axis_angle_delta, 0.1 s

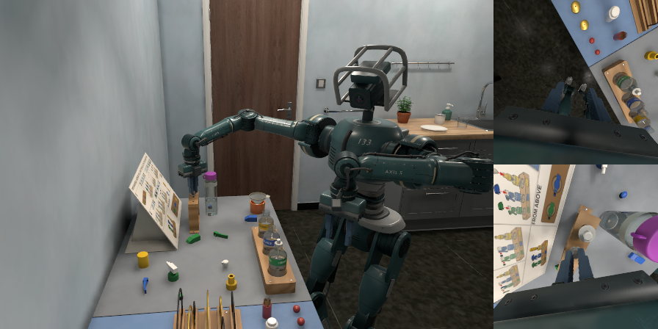R 520 -466 157, 1 0 -100, -100 -7 -1, 11. L 460 241 247, 0 -1 -100, 25 -97 1, 44. Base. Camera 1177 764 753, -57 -75 -33, -80 61 1

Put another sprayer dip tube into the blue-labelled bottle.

right position: 0.0 0.0 2.3; gripper: 0.7
left position: 0.0 0.0 0.0
base: 0.0 0.0 0.0
